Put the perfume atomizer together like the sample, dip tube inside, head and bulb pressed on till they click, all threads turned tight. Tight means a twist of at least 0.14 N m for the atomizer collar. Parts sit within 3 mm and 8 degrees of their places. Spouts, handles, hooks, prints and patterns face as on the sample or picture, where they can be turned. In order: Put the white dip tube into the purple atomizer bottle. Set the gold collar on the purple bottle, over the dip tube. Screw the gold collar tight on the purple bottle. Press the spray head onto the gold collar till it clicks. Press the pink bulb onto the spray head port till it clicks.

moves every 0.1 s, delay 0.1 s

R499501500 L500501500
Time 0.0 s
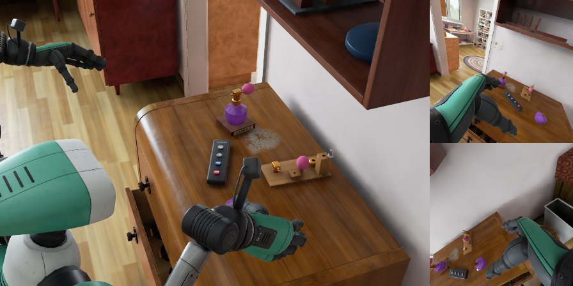C539 R526669412502551586590536477096t515488623i521606624m504606625r487607622l472604602e459694328 L424669530575559469457509410096t515512623i521394624m504394625r487393622l472396602e339720540

B500501497
B500505489
L499502500 B501510477
B502515465
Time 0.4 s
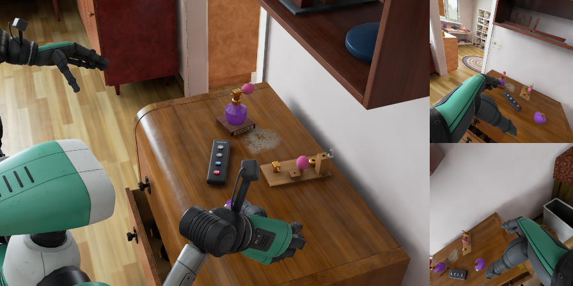C539 R525669410503551586590537475096t515488623i521606624m504606625r487607622l472604602e457694328 L426668529574559468455509411096t515512623i521394624m504394625r487393622l472396602e340720541

B503519454
B503523445
R500502500 B503526437
B504528430
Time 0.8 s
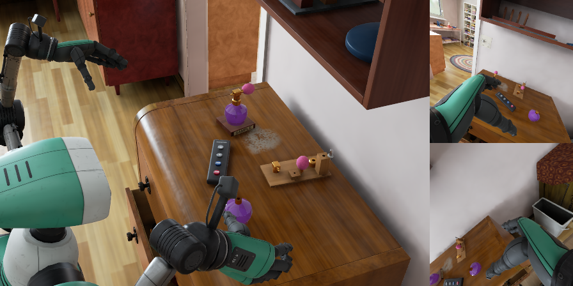C539 R519669398515551585585536462096t515488623i521606624m504606625r487607622l472604602e442694327 L437669531569559458443509419096t515512623i521394624m504394625r487393622l472396602e353720553

B505531424
B505532421
B505533419
B505533420
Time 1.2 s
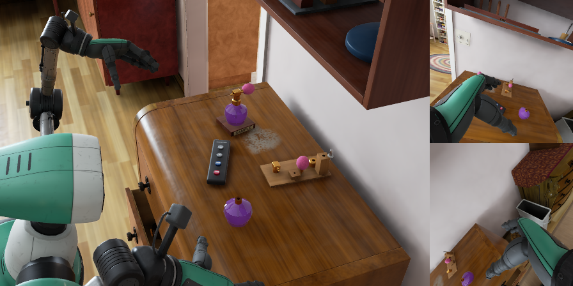C539 R506669382534551579575536444096t515488623i521606624m504606625r487607622l472604602e416694329 L456669529558559443426509433096t515512623i521394624m504394625r487393622l472396602e378720569

B505532422
B505530426
B504528431
B503525438
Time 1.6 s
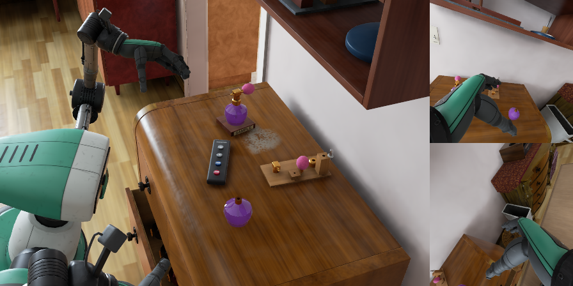C539 R490669368551551569560536429096t515488623i521606624m504606625r487607622l472604602e390694337 L474669523544559432413509452096t515512623i521394624m504394625r487393622l472396602e408720579

B503522447
B502518457
B501514467
B501508479
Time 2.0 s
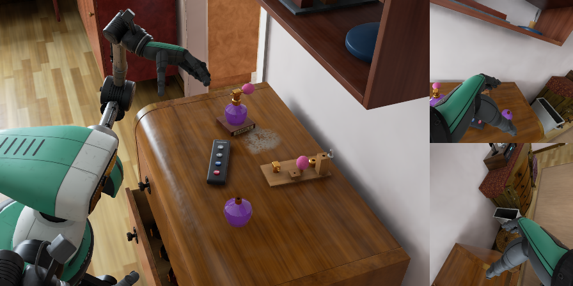C539 R477669362560551561549536421096t515488623i521606624m504606625r487607622l472604602e372694346 L485669517533559426407509465096t515512623i521394624m504394625r487393622l472396602e429720583

B501504490
hold
hold
hold
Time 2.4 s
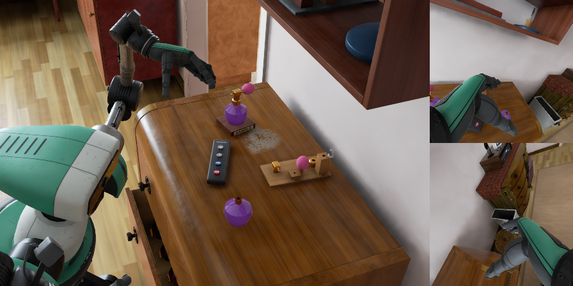C539 R475669360562551559547536419096t515488623i521606624m504606625r487607622l472604602e369694349 L487669516531559425406509468096t515512623i521394624m504394625r487393622l472396602e435720583

hold
R498498501 L498498500
R497492501e500489500 L497492500e492484501
R496485500500500499500e499481498 L496485501500500499500e490477502
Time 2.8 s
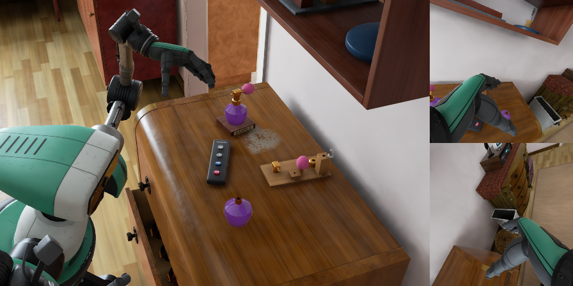C539 R475668361562551559547536420096t515488623i521606624m504606625r487607622l472604602e369693349 L487668516531559425406509468096t515512623i521394624m504394625r487393622l472396602e434720583

R496478500e496473499 L496479502e488472502
R497476500e497469501 L497477501e486468502
R499473500e498465503 L499473500e482462501
R500477500e497467503 L500477500500500500500e484465502
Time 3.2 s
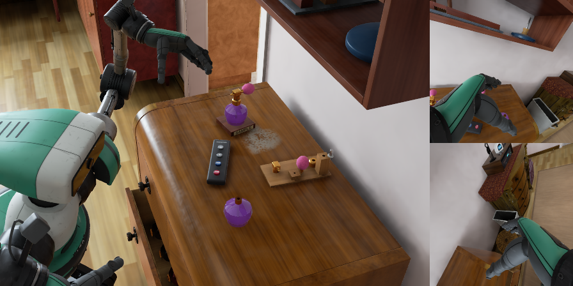C539 R473657361563551559547536420096t515488623i521606624m504606625r487607622l472604602e367685348 L485657516531558425406510468096t515512623i521394624m504394625r487393622l472396602e431710584

R500481500e496469503 L500480500e487470502
R500482500e496471503 L500481500e488471502
R500481500e496470504 L500481500e487469501
R500482500e496471503 L500482500e488471502
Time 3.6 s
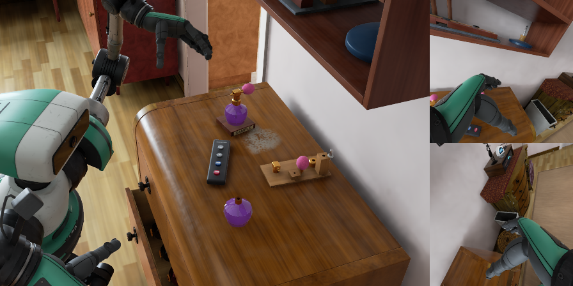C539 R473648361562551560547536420096t515488623i521606624m504606625r487607622l472604602e366673349 L485647516531558425406510468096t515512623i521394624m504394625r487393622l472396602e426698585

R500481500e496471503 L500482500e488470502
R500481499e497470503 L501481500e487469501
R500481499e497470504 L501481500e486468501
R501482500e498471504 L501482501e487469501
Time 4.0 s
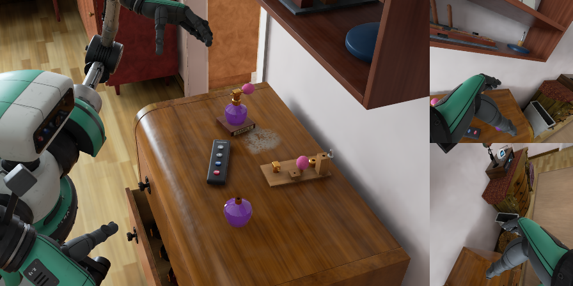C539 R473639361562551560547536420096t515488623i521606624m504606625r487607622l472604602e364662349 L485638516531558425406510468096t515512623i521394624m504394625r487393622l472396602e423688585

R501482500e498472503 L500483500e487470501
R501482500e498471503 L501483500e487469501
R501481499e498470503 L501481500e487468501
R501482499e499470503 L501481500e487467501
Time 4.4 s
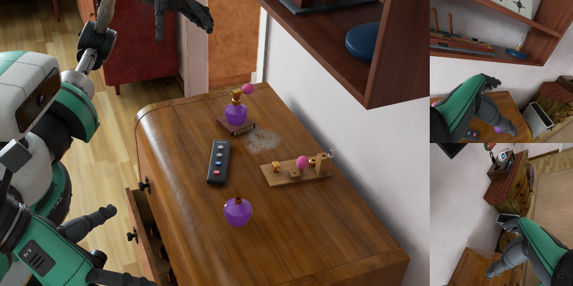C539 R474630361562551560547536420096t515488623i521606624m504606625r487607622l472604602e363651350 L486630516531558425406510468096t515512623i521394624m504394625r487393622l472396602e419677586

R501483499e499471503 L501483500500500501500e488468501
R502487500e499474502 L502487500e491473501
R502492500500500501500e500480501 L502492501e493479501
R502498499 L502498501
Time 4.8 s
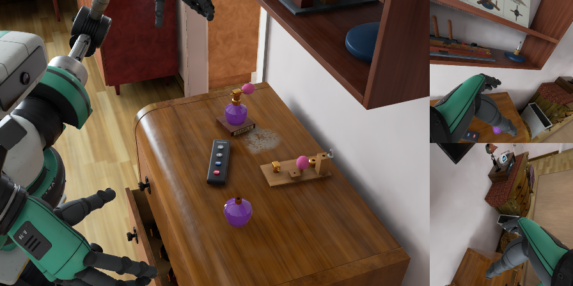C539 R475623361562551560547536420096t515488623i521606624m504606625r487607622l472604602e361640350 L486623516531559425406509468096t515512623i521394624m504394625r487393622l472396602e416667587

L501501500
hold
hold
hold
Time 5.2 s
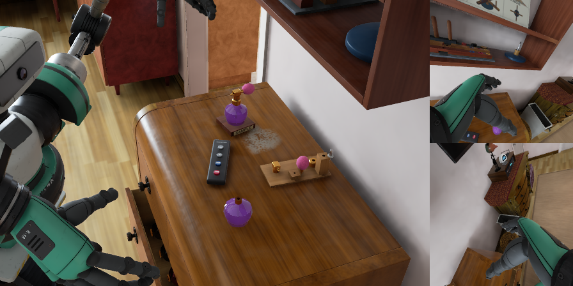C539 R475623360562551560547537420096t515488623i521606624m504606625r487607622l472604602e362638350 L487622516531559425406509468096t515512623i521394624m504394625r487393622l472396602e416666587

R498500501
hold
R500501499503501499500
R501500498507503497500
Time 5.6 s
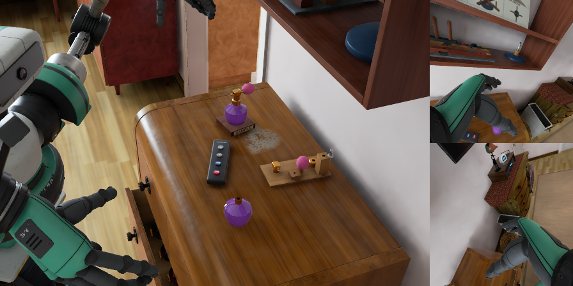C539 R475623361562551560547537420096t515488623i521606624m504606625r487607622l472604602e362638350 L487622516531559425406509468096t515512623i521394624m504394625r487393622l472396602e416665587

R501499496510504496500
R501499495514504495500
R502498494519505494500 L499502501
R503497494523506493500e497510495
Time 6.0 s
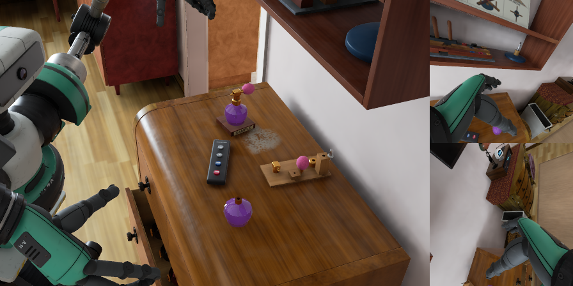C539 R476621359568536564545548425096t515488623i521606624m504606625r487607622l472604602e361642348 L487622516531559425406509468096t515512623i521394624m504394625r487393622l472396602e416665587

R503497493527507493500e497512494
R504496493531507492500e498516492
R505496493535506492500e500520491
R505496492539505492500e502522490
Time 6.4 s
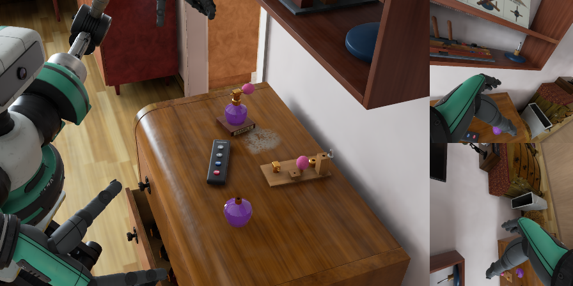C539 R478618356576501565545571446096t515488623i521606624m504606625r487607622l472604602e360649344 L487622516531559425406509468096t515512623i521394624m504394625r487393622l472396602e416666587

R506497493543504493500
R507497495546502495500
R509499497550500496500
R511499499553497498500
